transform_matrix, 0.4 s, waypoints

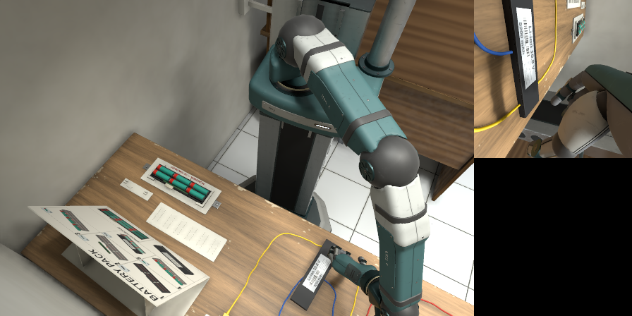R 305 285 861, -71 0 -70, -1 -100 0, 40, tips 15 9 124, 15 84 125, 6 44 74. Base. Camera 715 148 1832, -50 -24 -83, -42 91 -2
matrix: 0.700 -0.009 -0.714 0.305 -0.008 -1.000 0.005 0.285 -0.714 0.002 -0.700 0.861; gripper: 0.040; thumb: 0.015 0.009 0.124; index: 0.015 0.084 0.125; middle: 0.006 0.044 0.074
base: 0.000 0.000 0.000

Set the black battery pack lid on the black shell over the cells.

matrix: 0.701 -0.008 -0.713 0.305 -0.008 -1.000 0.004 0.285 -0.713 0.003 -0.701 0.861; gripper: 0.041; index: 0.015 0.085 0.125; middle: 0.006 0.044 0.075
base: 0.020 -0.002 -0.171
